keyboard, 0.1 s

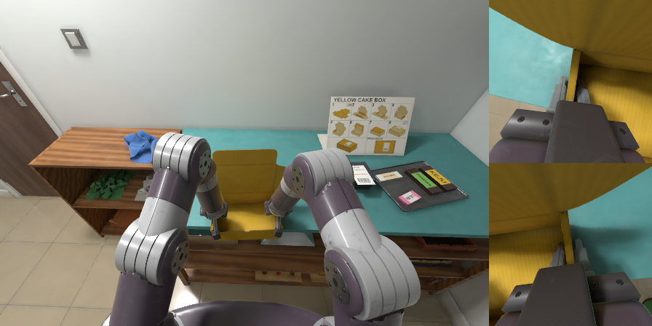R 129 716 479, 8 87 49, 99 -13 7, 18. L -122 715 469, -13 86 49, 99 13 2, 20. Base. Camera 1540, 0 69 73, 100 0 0

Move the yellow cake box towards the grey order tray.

R> r4 x9 L> r6 x10
